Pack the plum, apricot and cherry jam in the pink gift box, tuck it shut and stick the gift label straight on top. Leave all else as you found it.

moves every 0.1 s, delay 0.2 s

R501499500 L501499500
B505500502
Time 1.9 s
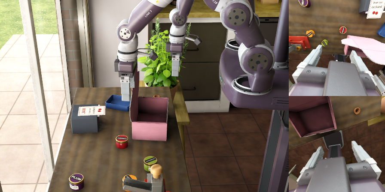C527 R533660617499600500512500599094e566542621 L486651547500600500513500599094e539549539

B517500507
B530501512
B535501514
B530501512
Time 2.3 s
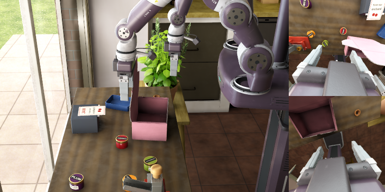C527 R527660616498600500510500599094e559542621 L482650545499600500511500599094e533549538

B517500507
hold
hold
hold
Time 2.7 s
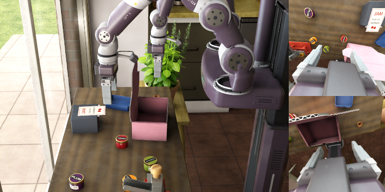C527 R515661615500600500508500600094e550541620 L471652543501600500509500600094e526549537

hold
hold
hold
hold
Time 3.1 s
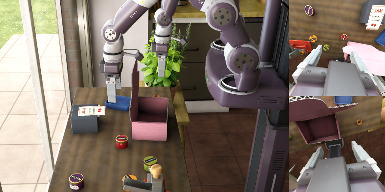C527 R516660615499600500508500600094e550542620 L473651543500600500509500600094e526550537

hold
hold
R501504509500493500491 L491514486501507502496
R500510518500487500482 L480530471502514503493
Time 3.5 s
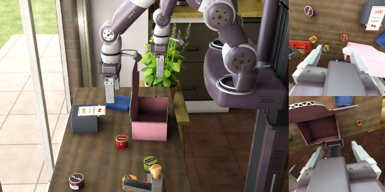C527 R517660615499600500508500600094e550542620 L473651543500600500509500600094e526549537

R500512521500484500500 L475536465502517503500
R502512521500483500492 L476535465501518504496
R503511522500484500500 L478534465501518505500
R503511522500484500491 L478534465502517505496
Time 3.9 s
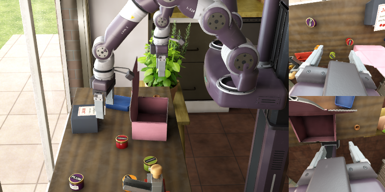C527 R516665623500600499486501599068e546544625 L463665530497600503532498595083e516560529

R503511522501484500500 L477534465502517504500
R502512522501484500491 L477535465501517504497
R501512522500483500500 L476536465501518505500
R501511521500484500500 L477535465501518505496
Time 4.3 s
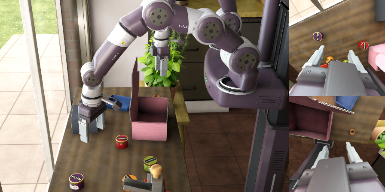C527 R517670633500600500463500593050e542548631 L453680515493599508555497584076e507575519

R502506513501491500500 L478534465502517505500
R502501505501497500500 L479532468502516505500
L487520479501510504500
L495507492
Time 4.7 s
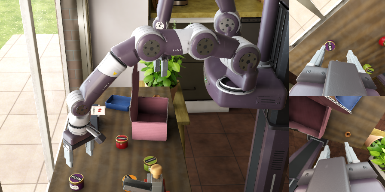C527 R517673639500600500450500586050e539550635 L443695501490599513574498567072e503597509

hold
L501498501499500500500
hold
hold
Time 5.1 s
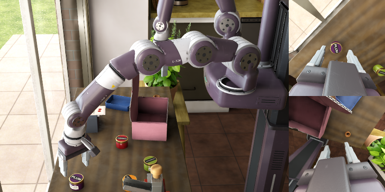C527 R517673639500600500450500586050e539550635 L442697498489598514576500565072e503600507

hold
hold
L502498501
hold
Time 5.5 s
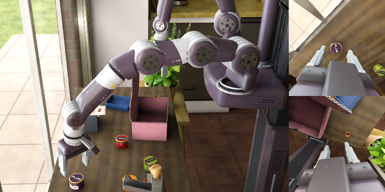C527 R517673638500600500450500586050e539550635 L442697498489599513576500565072e502600508

L502498501
hold
hold
hold
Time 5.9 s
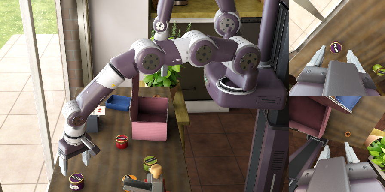C527 R517673638500600500450500586050e539550635 L442697499489598513576500565072e503600508

L501517499
L501534499
R501499500 L501538499
L501529499500500501489
L501517500
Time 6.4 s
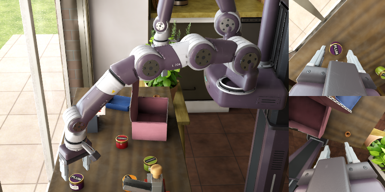C527 R517673638500600500450500586050e540550635 L442706498490599514576499565072e502611507

L501507500
hold
hold
L501499501500500500475
